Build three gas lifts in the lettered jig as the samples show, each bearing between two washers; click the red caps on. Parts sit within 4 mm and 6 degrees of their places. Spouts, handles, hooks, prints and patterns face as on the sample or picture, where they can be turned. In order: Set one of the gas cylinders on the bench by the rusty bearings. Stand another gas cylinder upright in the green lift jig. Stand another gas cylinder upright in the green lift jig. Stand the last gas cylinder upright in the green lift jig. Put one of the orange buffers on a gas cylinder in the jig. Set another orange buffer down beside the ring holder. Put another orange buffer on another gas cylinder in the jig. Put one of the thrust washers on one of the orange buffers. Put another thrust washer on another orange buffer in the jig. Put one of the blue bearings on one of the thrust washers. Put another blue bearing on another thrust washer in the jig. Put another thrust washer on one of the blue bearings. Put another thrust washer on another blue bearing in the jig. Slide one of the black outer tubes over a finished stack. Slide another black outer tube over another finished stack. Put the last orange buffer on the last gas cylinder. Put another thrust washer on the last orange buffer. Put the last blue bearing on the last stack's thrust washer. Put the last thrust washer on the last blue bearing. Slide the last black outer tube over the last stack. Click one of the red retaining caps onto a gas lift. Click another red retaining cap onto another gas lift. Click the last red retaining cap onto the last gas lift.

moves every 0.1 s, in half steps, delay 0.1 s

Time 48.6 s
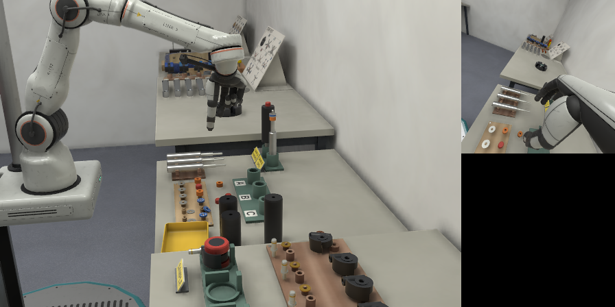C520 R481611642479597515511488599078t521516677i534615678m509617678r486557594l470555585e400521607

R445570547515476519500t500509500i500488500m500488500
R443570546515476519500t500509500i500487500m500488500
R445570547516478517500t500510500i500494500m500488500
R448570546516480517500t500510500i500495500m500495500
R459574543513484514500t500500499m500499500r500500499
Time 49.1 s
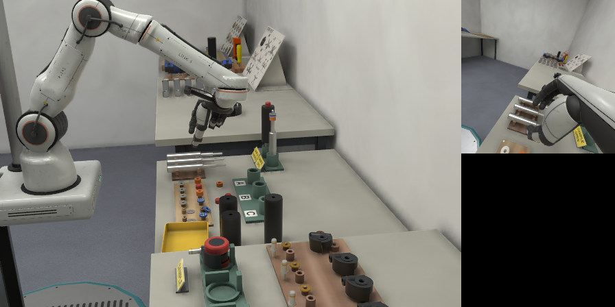C520 R466630656459589521493474596047t521531677i534598678m509598678r486557594l470555585e414529610

R471574536508490508500t501509498i499492499m500495499r500501497l501501498
R485560525503496503500t500503500i500499500m500498500r500500499l500501500
R492540514t500507499i500497499m500497499r500500499l500500499
R496520507t499497501i501503500m500501500r500500501l500500501
Rt499499500i500502500
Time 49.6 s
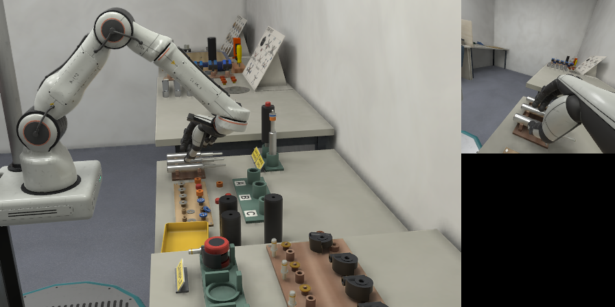C520 R460645664452585522488469594035t522538676i533594678m509595677r486557593l469556584e422535614

hold
hold
hold
hold
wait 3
R501516504
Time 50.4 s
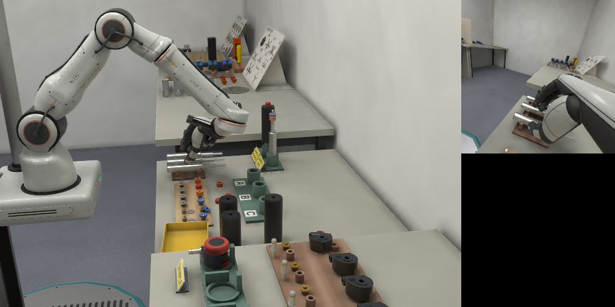C520 R460646664453585522488469594038t521537676i533596678m509596677r486557594l470556585e422535614

R501532511
R501540513
R499540512
R497534512
R495524509
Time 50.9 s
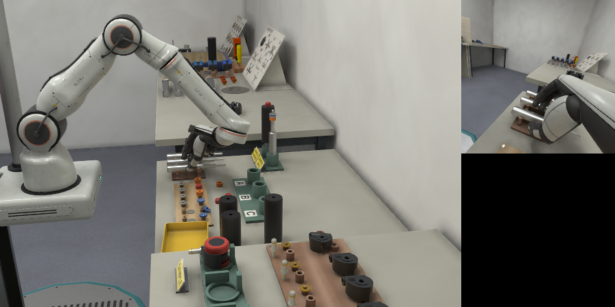C520 R460656667453585522488469594038t521537676i533596678m509596677r486557594l470556585e427541615

R497512503
hold
hold
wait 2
Rt500502500i500498500m500498500
Rt500507500i500492500m500493500
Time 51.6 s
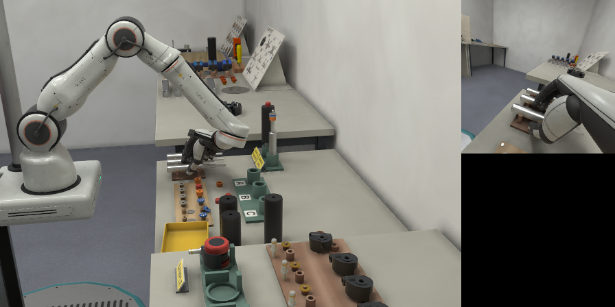C520 R460657667453585522488469594038t521537676i533596678m509596677r486557594l470556585e427541616

Rt500511500i500488500m500489500
Rt500510500i500488500m500489500
Rt500499500i500496500m500497500
Rt501510497i499496498m500497498r500500498l501500498
Rt503524491i498491495m500492494r500500496l501500496
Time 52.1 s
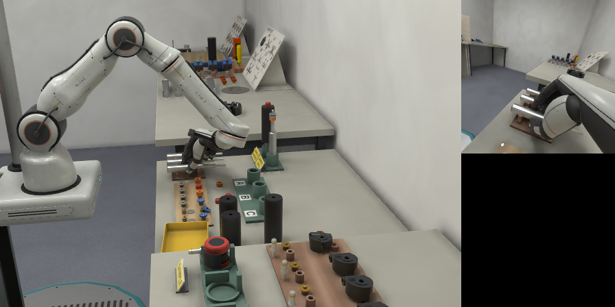C520 R460657667453585522488469594023t521542677i534586678m509587678r486557593l470556584e427541616

Rt504535487i497486494m499487493r500500496
Rt504532488r500500496l501501496
Rt504532489i497483495m499485494r500500496l501501496
Rr500500496
Rt504532488r500501496l500501497
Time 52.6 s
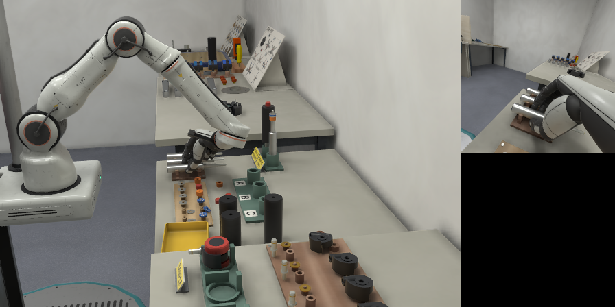C520 R460658667453585522488469594020t521546676i533586678m508587677r486557587l470557578e428541616

R500498500r500501496l500501497
R500496500
R500480494i498484494r499501496l500501497
R502460484501500498500
R511440468498502491500
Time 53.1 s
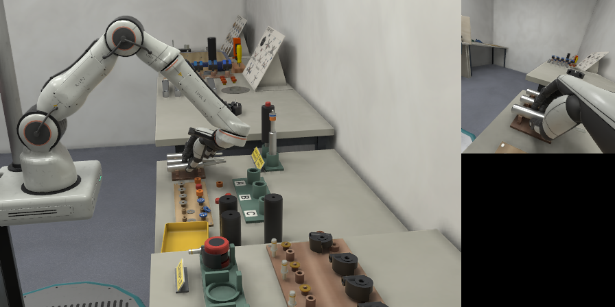C520 R461654666453586522488469594019t521546676i533585678m508587677r486558581l469559574e426539615

R522430452497506482500r500502498l500501498
R530442444495510474500
R537464444495512467500
R539478442491512464500
R538478444491510464500
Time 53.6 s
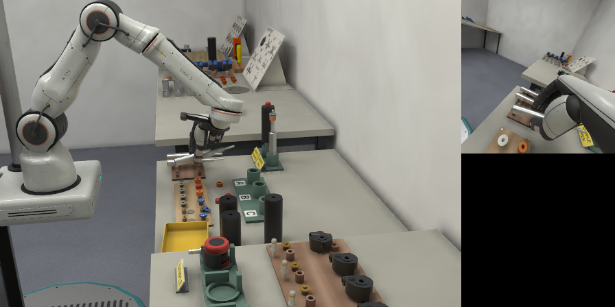C520 R471642652478595521490477597019t521546676i533585678m508587677r486560579l469560572e411527608

R538478444491512464500
R538480444491512464500
R538480446491512464500
R538480446491512464500
R540480447489512464500
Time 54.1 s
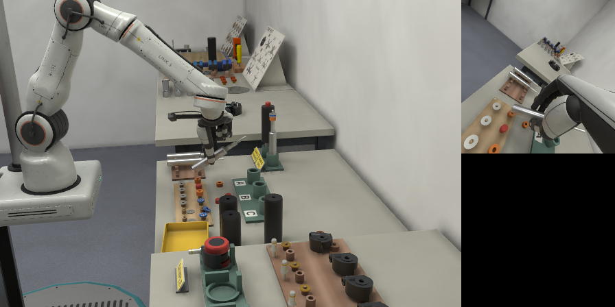C520 R483638637513598514496486599019t521546676i533585678m508587677r486560579l469560572e398520605

R538482446489512464500
R538484446491512464500
R538484446491512464500
R540484447491512464500
R539484449492512462500
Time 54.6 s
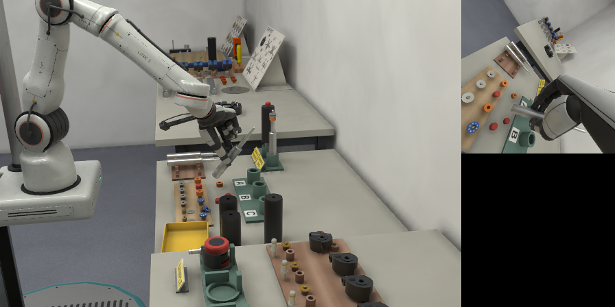C520 R496634621545589503504494600019t521546676i533585678m508587677r486560579l469560572e388517604

R539484449492512462500
R539486449491512464500
R542486447491514464500
R542488447492514462500
R541488449492512462500
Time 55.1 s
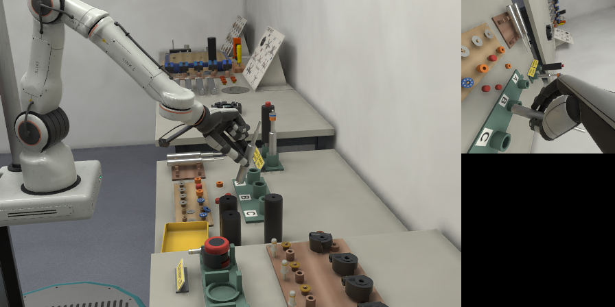C520 R509629606572569490515499599019t521546676i533585678m508587677r486560579l469560572e386516602

R541490449491512464500
R541500451493512467500
R535514458494512469500
R522526473495508480500
R507532490
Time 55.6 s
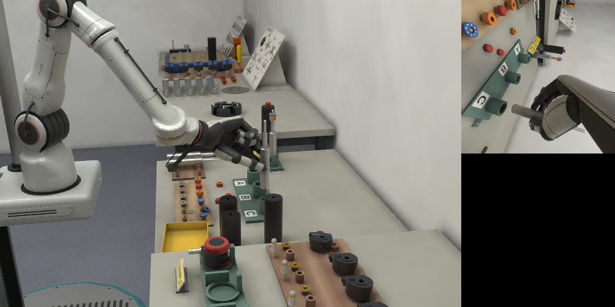C520 R519631593586547478525500597019t521546676i534585678m508587677r486560579l469560572e394519598

R500520500499500498500
hold
hold
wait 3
R499498502
hold
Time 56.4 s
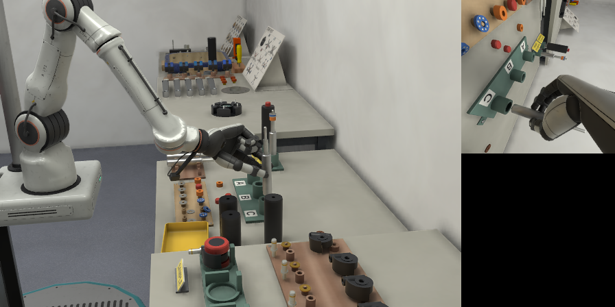C520 R519634593586546478525500597019t521546676i534585678m508587677r486560579l469560572e396520597

hold
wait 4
R498500499501500498500
R497502495
R498504493502500499500
R499504498
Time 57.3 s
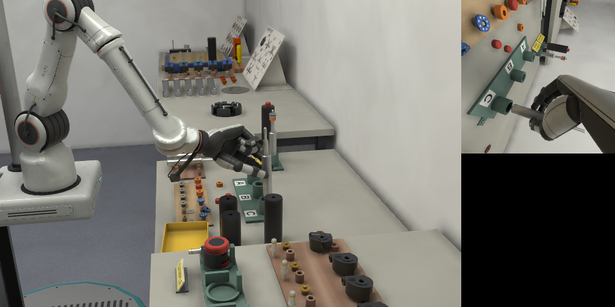C520 R519634593586546478525500597019t521546676i534585678m508587677r486560579l469560572e397521596

R498506499
R498504499
R498504499
R498502499
R498504501
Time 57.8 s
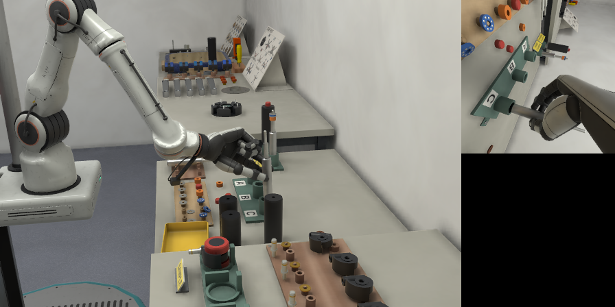C520 R520636593586546479525499597019t521546676i534585678m508587677r486560579l469560572e399522596

R498506501
hold
R498496499
hold
hold
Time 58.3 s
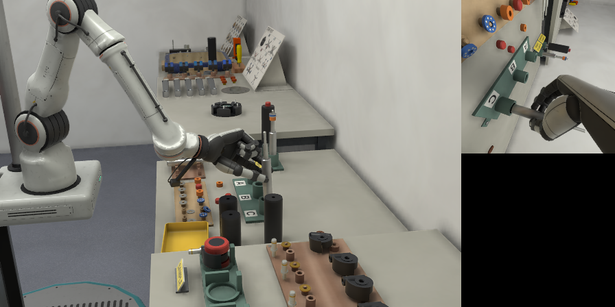C520 R519637593586546479525499597019t521546676i533585678m508587677r486560579l469560572e399522596

hold
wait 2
R499508502
R499518504
R497534503
R498550501499500502500
